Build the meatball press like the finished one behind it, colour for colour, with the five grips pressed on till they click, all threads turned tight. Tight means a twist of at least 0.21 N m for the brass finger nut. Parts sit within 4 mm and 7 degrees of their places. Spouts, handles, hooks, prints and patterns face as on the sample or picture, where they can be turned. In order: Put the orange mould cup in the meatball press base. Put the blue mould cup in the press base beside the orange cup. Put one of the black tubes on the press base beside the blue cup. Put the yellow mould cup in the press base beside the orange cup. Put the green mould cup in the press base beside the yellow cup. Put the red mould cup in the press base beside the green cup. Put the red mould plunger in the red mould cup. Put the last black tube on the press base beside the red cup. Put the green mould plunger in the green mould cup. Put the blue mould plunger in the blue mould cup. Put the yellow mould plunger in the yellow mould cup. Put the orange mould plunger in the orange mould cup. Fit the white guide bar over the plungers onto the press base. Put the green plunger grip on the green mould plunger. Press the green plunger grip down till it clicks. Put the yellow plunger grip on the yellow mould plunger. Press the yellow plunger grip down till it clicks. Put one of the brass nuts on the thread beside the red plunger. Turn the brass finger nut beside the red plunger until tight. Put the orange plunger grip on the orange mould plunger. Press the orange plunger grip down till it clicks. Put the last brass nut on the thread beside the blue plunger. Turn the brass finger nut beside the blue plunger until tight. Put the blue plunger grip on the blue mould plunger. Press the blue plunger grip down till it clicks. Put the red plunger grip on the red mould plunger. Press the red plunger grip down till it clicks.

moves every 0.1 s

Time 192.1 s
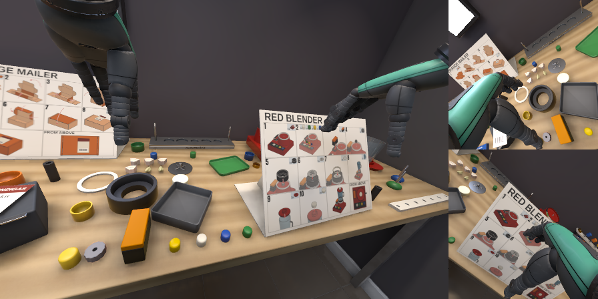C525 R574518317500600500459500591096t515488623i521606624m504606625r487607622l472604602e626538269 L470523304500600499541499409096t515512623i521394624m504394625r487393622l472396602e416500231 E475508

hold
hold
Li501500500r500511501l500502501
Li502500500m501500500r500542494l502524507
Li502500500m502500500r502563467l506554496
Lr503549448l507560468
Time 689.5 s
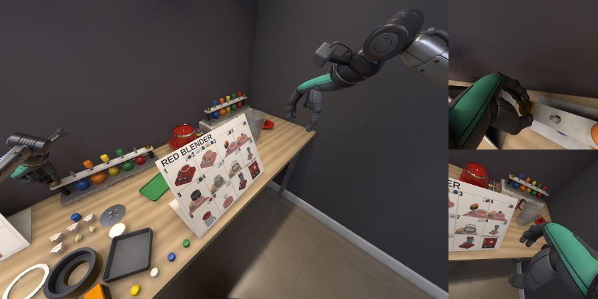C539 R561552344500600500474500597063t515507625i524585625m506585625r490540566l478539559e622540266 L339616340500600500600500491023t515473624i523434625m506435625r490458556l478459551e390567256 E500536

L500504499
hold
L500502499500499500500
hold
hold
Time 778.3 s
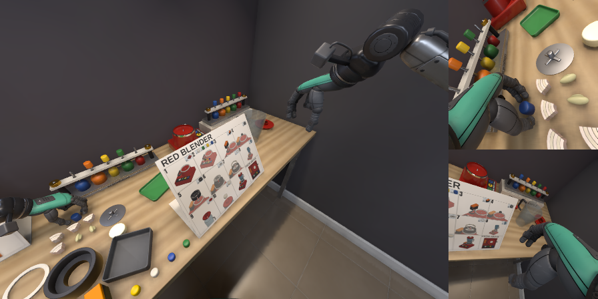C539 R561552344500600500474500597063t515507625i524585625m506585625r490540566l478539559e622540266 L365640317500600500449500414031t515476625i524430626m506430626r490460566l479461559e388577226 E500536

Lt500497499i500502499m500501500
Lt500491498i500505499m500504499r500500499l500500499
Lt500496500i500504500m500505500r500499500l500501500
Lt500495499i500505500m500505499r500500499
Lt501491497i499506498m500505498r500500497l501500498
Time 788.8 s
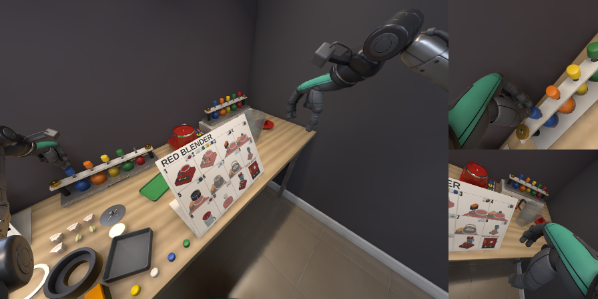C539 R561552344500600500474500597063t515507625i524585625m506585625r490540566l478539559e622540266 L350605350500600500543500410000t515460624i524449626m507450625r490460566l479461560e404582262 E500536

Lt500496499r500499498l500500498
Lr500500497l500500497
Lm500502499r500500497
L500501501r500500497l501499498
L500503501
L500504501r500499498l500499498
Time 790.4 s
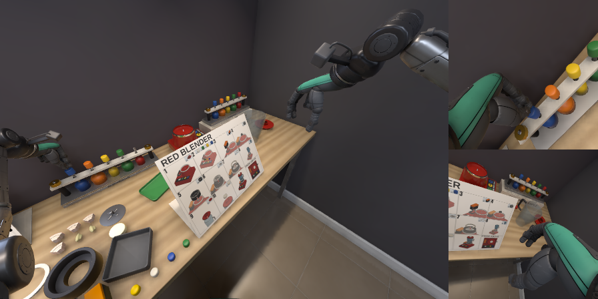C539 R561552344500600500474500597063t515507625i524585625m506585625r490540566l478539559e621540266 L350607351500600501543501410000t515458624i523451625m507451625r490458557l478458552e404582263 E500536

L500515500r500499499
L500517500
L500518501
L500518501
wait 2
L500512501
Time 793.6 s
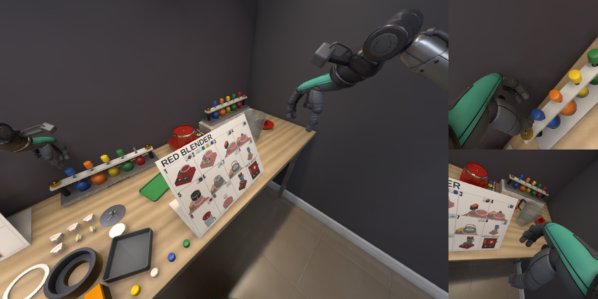C539 R561552344500600500474500597063t515507625i524585625m506585625r490540566l478539559e622540266 L350601351500600500543500410030t515476624i524431625m506431625r490460566l479461560e383557247 E500536

Le495481497
L500500500e496484498
hold
hold
hold
hold
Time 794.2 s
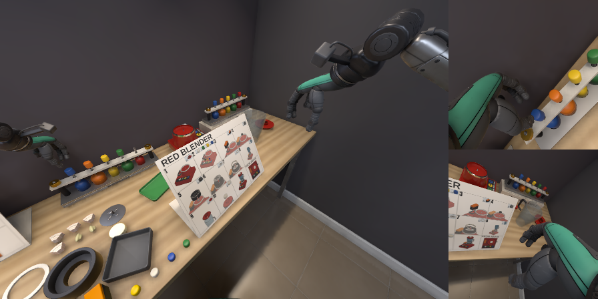C539 R561552344500600500474500597063t515507625i524585625m506585625r490540566l478539559e622540266 L350601351500600500542500409030t515476624i524431625m506431625r490460566l479461560e381551247 E500536

L505495500500503500500
L510488500500507500500
L515480501500513500500
L519475502500516500500
L522471502501518500500
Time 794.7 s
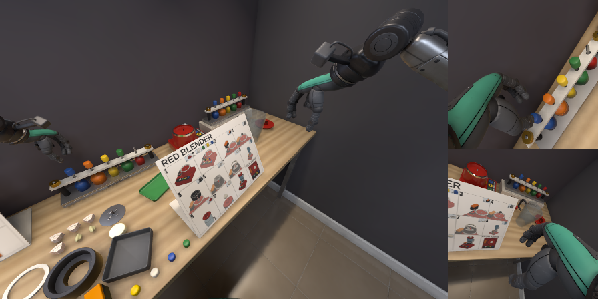C539 R561552344500600500474500597063t515507625i524585625m506585625r490540566l478539559e622540266 L356593351500600500526500403030t515476624i524431625m506431625r490460566l479461560e380549246 E500536

L523470502501519500500
L522472502500518500500
L521474502500517500500
L517480502500513500500
L511485501500509500500
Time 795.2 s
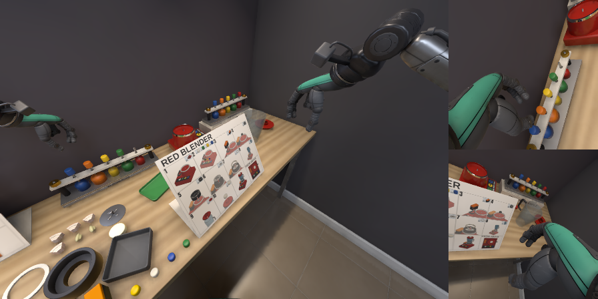C539 R561552344500600500474500597063t515507625i524585625m506585625r490540566l478539559e622540266 L366581352500600500498500400030t515476624i524431625m506431625r490460566l479461560e381548247 E500536

L505493500500505500500
L501497500
L500500500
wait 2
B502498498
B509493491
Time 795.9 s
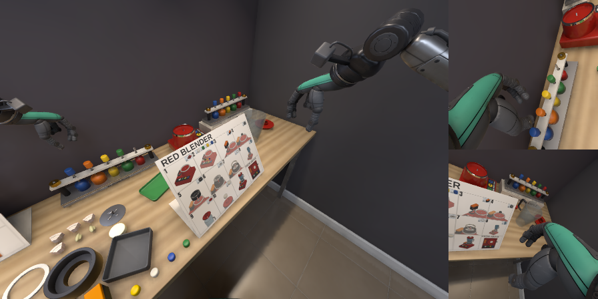C539 R561552344500600500474500597063t515507625i524585625m506585625r490540566l478539559e622540266 L367579352500600500495500400030t515476624i524431625m506431625r490460566l479461560e381548248 E500536

B518485480
B527477470
B533472464
B536469461
B535470461
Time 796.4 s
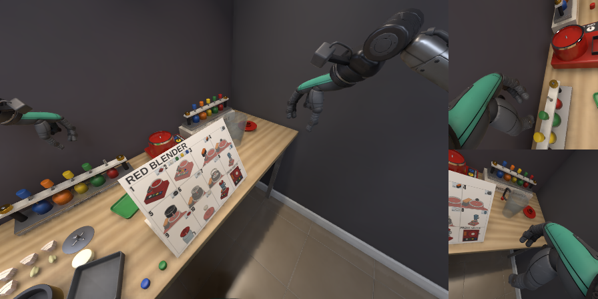C539 R561552344500600500474501597063t515507625i524585625m506585625r490540566l478539559e622540265 L367579352500600500495500400030t515476624i524431625m506431625r490460566l479461560e381548248 E500536

B531473465
B524480473
B515487483
B507494492
B508495492
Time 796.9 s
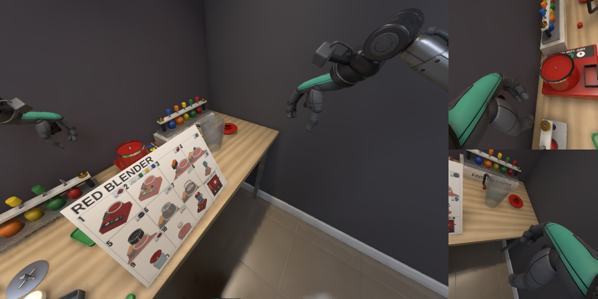C539 R561553344500600499474501597063t515507625i524585625m506585625r490540566l478539559e621540265 L367579352499600500495500400030t515476624i524431625m506431625r490460566l479461560e380548247 E500536

B515492486
B525485476
B532480470
B536477466
B536478466
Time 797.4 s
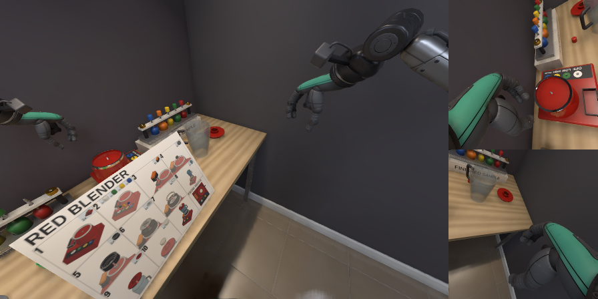C539 R561552344500600500474500597063t515507625i524585625m506585625r490540566l478539559e622540265 L367580352500600500495500400030t515476624i524431625m506431625r490460566l479461560e381548248 E500536

B531481469
B524485475
B515491484
B508496493
B506499495
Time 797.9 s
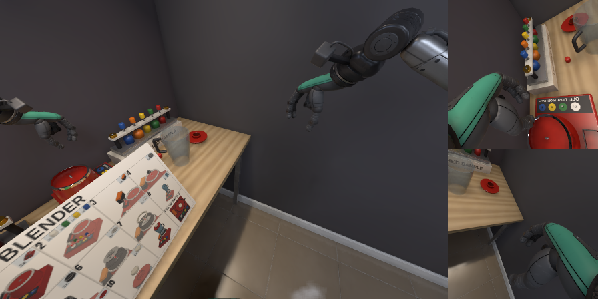C539 R561552344500600499474501597063t515507625i524585625m506585625r490540566l478539559e621540265 L367579352499600500495500400030t515476624i524431625m506431625r490460566l479461560e380548248 E500536

B512499490
B521499482
B530499476
B536498472
L501502504499500500500 B539497469
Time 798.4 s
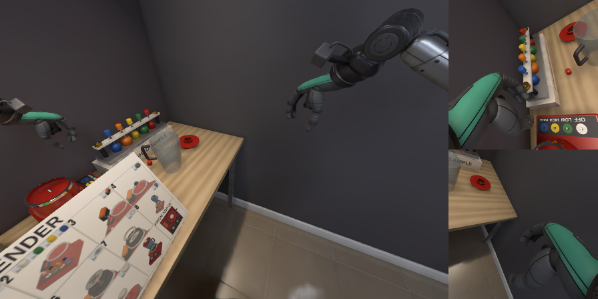C539 R561552344500600500474500597063t515507625i524585625m506585625r490540566l478539559e622540266 L367579353500600501495501400030t515476624i524431625m506431625r490460566l479461560e381548248 E500536

L500500501 B539497469
B538497469
B534498472
B529498475
B522499481
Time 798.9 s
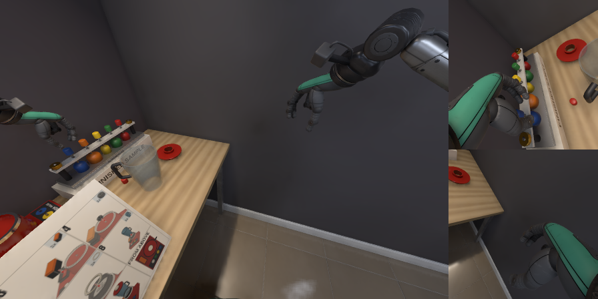C539 R561552344500600499474501597063t515507625i524585625m506585625r490540566l478539559e622540265 L367579352500600500496500400030t515476624i524431625m506431625r490460566l479461560e381548248 E500536

B515499488
hold
hold
hold
hold
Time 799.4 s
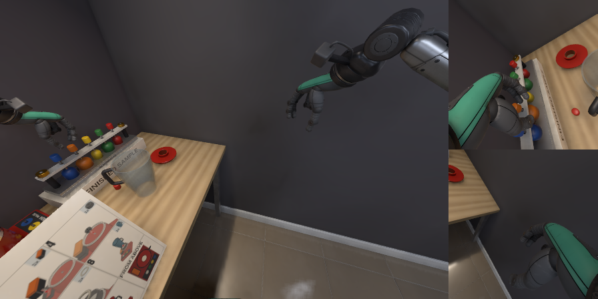C539 R561552344500600500474500597063t515507625i524585625m506585625r490540566l478539559e622540266 L367579352500600500495500400030t515476624i524431625m506431625r490460566l479461560e381548248 E500536

hold
hold
hold
hold
hold
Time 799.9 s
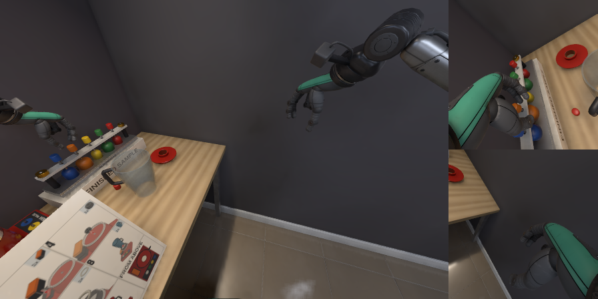C539 R561552344500600500474500597063t515507625i524585625m506585625r490540566l478539559e622540266 L367579352500600500496500400030t515476624i524431625m506431625r490460566l479461560e381548248 E500536

hold
Le499495498
Le498490498
Le498488496
Le498488498
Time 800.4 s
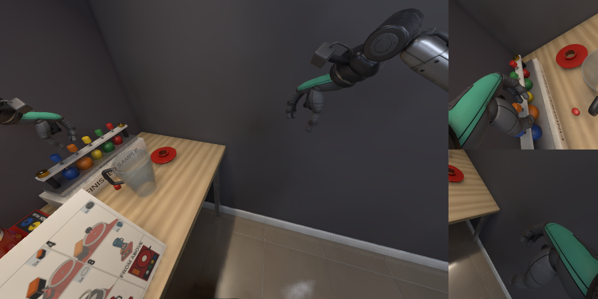C539 R561552344500600500474500597063t515507625i524585625m506585625r490540566l478539559e622540266 L367580352500600500496500400030t515476624i524431625m506431625r490460566l479461560e380545247 E500536

hold
L500499500e499491497
Le499491498
Le499490497
Le499491499
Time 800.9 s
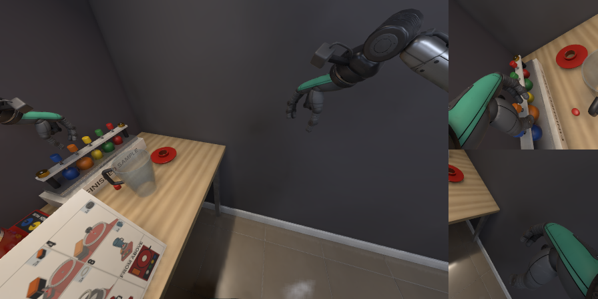C539 R561552344500600500474500597063t515507625i524585625m506585625r490540566l478539559e622540266 L367580352500600500496500400030t515476624i524431625m506431625r490460566l479461560e380540247 E500536

hold
Le499492499
hold
hold
hold
